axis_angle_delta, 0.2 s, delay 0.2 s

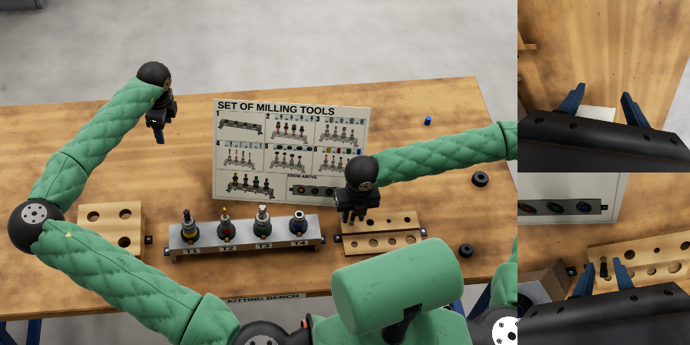R 543 -32 861, 0 0 -100, 8 -100 0, 34. L 803 477 952, 0 0 -100, 97 -23 0, 65. Base. Camera -387 272 2426, 57 -3 -82, -5 -100 0

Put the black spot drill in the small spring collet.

right position: -0.1 0.0 -0.1; rotation: 0.97 -0.24 -0.01 0.4; gripper: 0.0
left position: 0.0 0.0 0.0
base: 0.0 0.0 0.0
